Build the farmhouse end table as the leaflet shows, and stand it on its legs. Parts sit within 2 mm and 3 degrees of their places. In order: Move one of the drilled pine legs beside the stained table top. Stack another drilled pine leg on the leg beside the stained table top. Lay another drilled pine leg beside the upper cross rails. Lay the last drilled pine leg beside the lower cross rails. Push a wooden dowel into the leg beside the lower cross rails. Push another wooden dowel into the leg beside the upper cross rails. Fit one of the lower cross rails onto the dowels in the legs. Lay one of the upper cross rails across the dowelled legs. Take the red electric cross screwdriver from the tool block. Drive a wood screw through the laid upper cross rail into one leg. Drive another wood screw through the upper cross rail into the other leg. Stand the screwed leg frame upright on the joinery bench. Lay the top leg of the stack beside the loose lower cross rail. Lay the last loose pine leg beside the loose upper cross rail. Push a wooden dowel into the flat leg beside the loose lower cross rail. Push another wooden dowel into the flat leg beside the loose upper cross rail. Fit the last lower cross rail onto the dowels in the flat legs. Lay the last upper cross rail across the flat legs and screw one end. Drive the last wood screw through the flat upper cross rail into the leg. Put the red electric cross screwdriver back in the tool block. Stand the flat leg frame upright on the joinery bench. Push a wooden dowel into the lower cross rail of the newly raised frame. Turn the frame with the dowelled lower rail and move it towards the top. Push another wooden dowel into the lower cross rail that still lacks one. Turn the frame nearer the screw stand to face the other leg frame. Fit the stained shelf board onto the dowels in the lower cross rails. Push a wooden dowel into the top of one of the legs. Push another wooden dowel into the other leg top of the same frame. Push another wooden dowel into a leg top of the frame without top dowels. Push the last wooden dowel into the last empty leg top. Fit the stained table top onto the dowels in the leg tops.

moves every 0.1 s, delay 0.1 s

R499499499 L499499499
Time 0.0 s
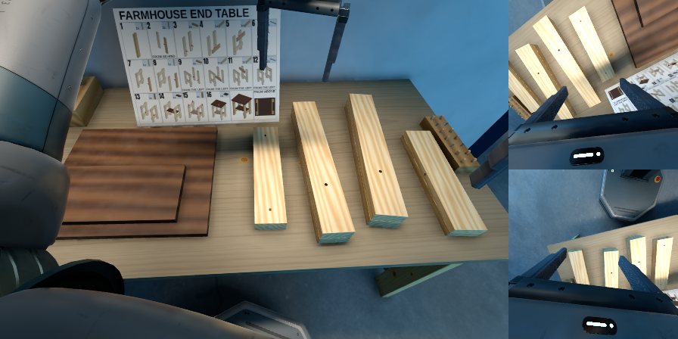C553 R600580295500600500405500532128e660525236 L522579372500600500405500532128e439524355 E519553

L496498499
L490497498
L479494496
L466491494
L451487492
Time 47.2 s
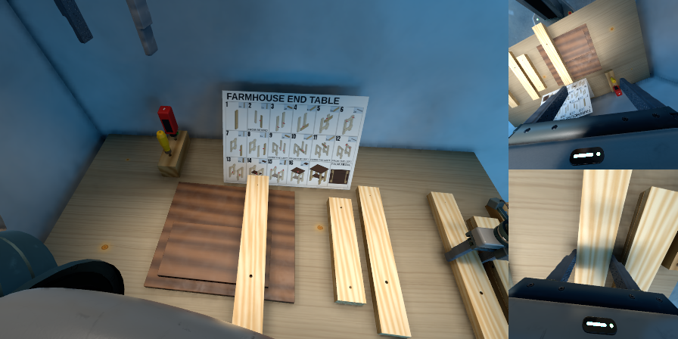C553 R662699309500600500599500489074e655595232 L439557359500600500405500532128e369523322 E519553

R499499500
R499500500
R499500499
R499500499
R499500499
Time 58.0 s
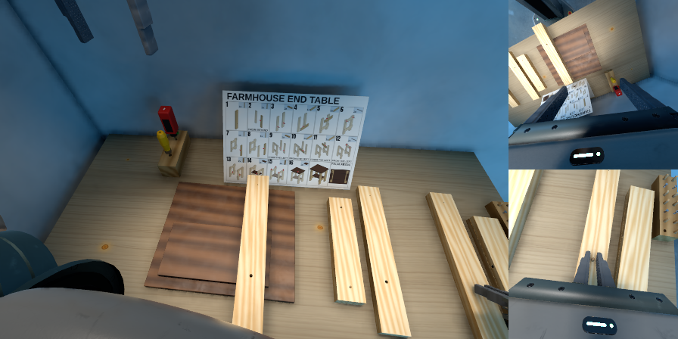C553 R659690286503586550600501494015e661573191 L439557359500600500405500532128e370523323 E519553

R499484500
R499487500
R499492500
hold
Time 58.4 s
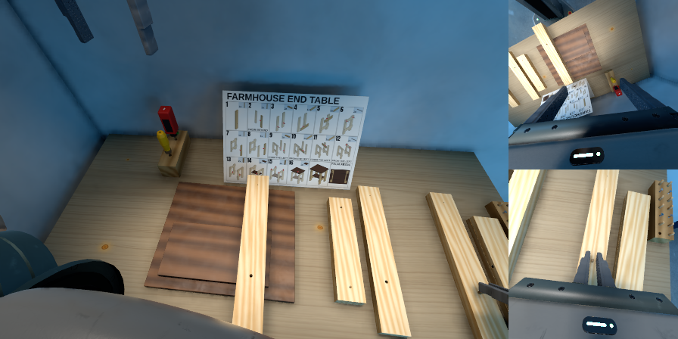C553 R659686286503586550600500494015e662570190 L439557359500600500405500532128e370523323 E519553

R500498500500500499485
hold
R499499499
R499500499500500500500
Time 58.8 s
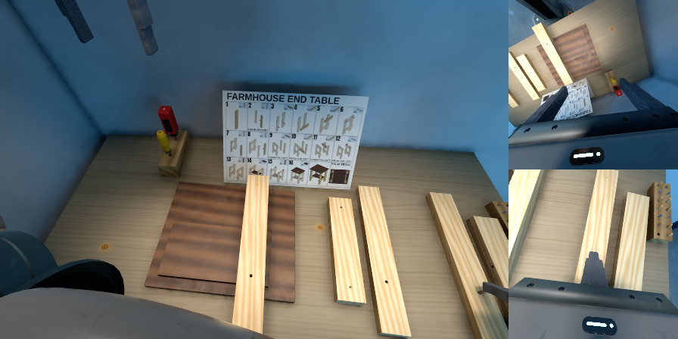C553 R659686286503586550600500494000e662570190 L439557359500600500405500532128e370523323 E519553

hold
R499501499
R499503499
R499506499
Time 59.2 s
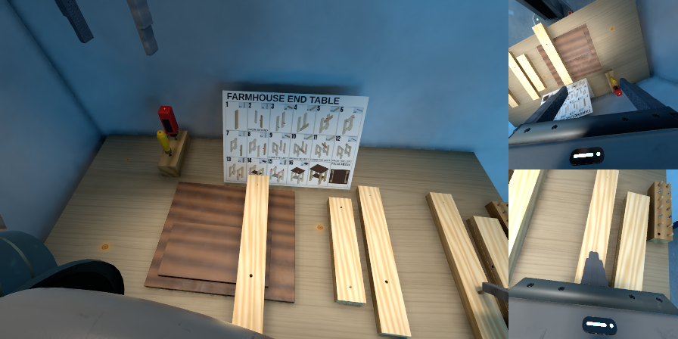C553 R659687286503586550600500494000e662570190 L439557359500600500405500532128e370523323 E519553

R500508499
R500510500
R500513499
R500516499
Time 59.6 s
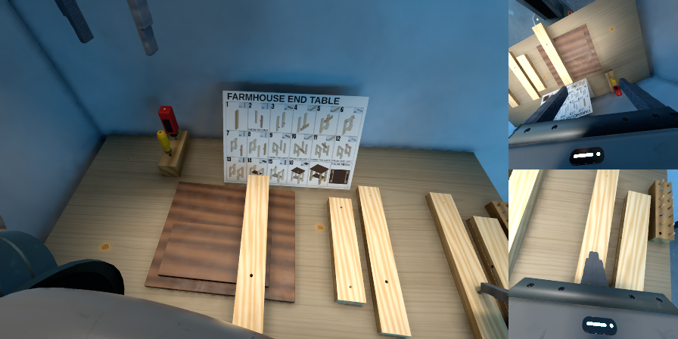C553 R660688287503586551600500494000e662572191 L439557359500600500405500532128e370523323 E519553

R500516499
R500516499
R500516499
R500515499
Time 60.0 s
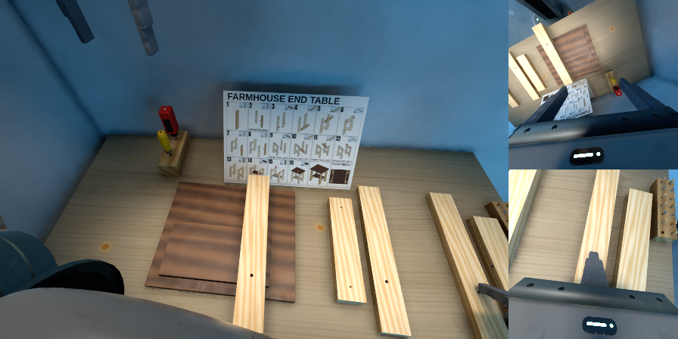C553 R660690287503586551600500494000e662574192 L440557360500600500405500532128e371523324 E519553

hold
hold
hold
R500507499
R500500499
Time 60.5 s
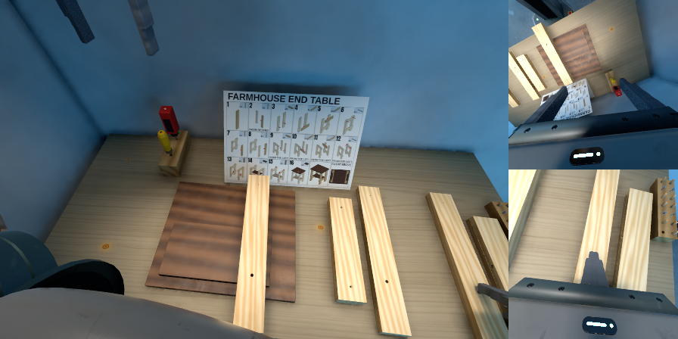C553 R660690287504586551600500494000e662574192 L440558360500600500405500532128e371523324 E519553

R500488499
R502476501499501500519
R509471505500502500500
R518474509500504500500
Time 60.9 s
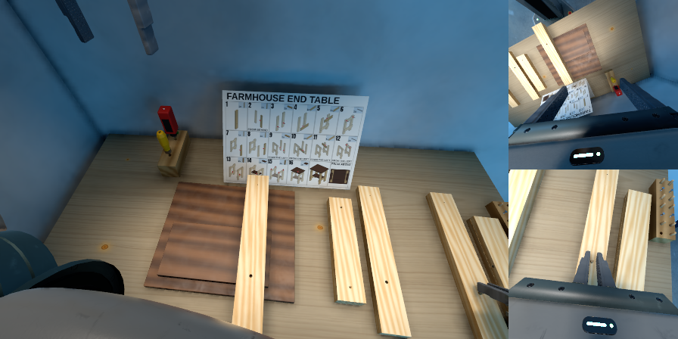C553 R660685287504587550600500493019e661570190 L439557359500600500405500532128e369523323 E519553

R532484517500507500500
R547490525500510500500
R560494532500514500500
R569495537500516500500
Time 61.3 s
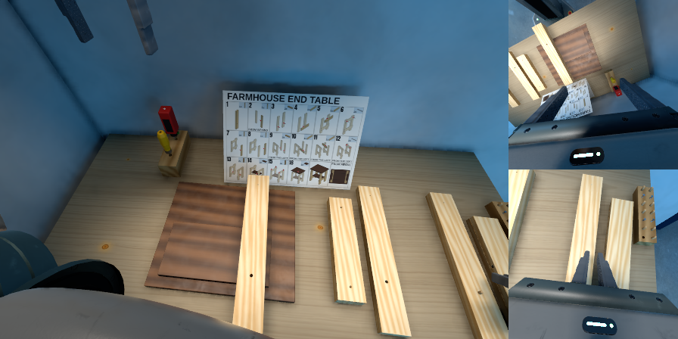C553 R673682294508587549599500484019e662571193 L439557359500600500405500532128e370523323 E519553

R575494539500517500500
R575494539500517500500
R569494536500516499500e498525542
R560494531500514499500e497522540
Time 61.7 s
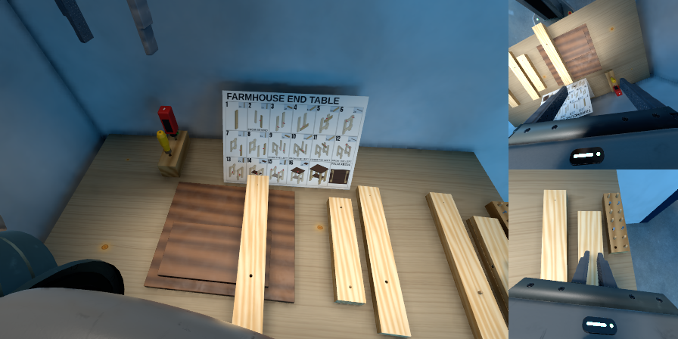C553 R695680306516587547594501467019e662580203 L439557359500600500405500532128e369523323 E519553

R545495523500511499500
R532496516500508499500
R518498509
R509498504
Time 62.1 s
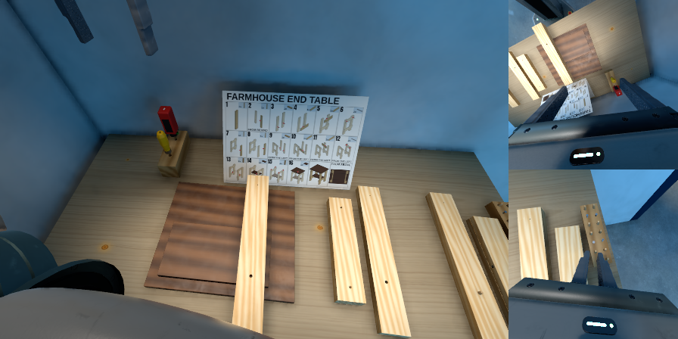C553 R707680312521587545591501458019e661584212 L439557359500600500405500532128e369523322 E519553

hold
hold
hold
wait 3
R500499499
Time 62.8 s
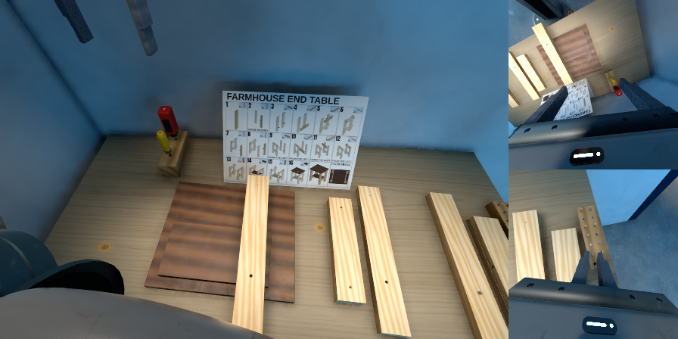C553 R708680313522587545590500457019e661584213 L439557359500600500405500532128e369523323 E519553

hold
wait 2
R500502502
R502505505
R504512509
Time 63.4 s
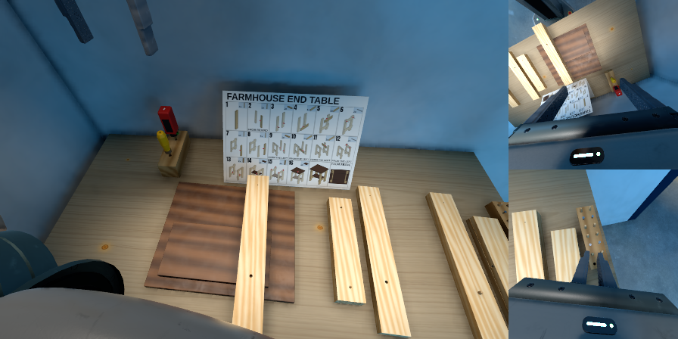C553 R709680313522587545590500457019e661585213 L439557359500600500405500532128e369523323 E519553

R505517512
R505520512
R504520510
R502518506
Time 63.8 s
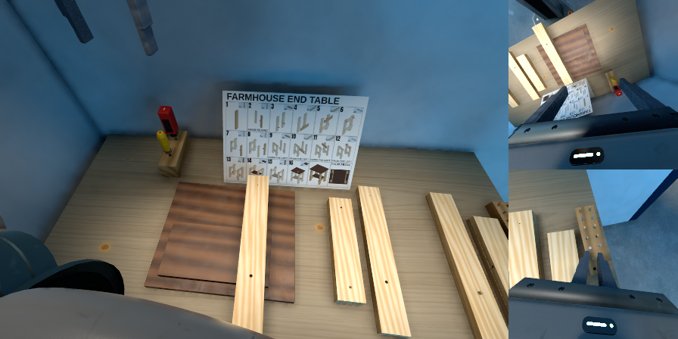C553 R711686317521587545590500457019e659590219 L439557359500600500405500532128e369523323 E519553

R500514503
R500508500
hold
hold
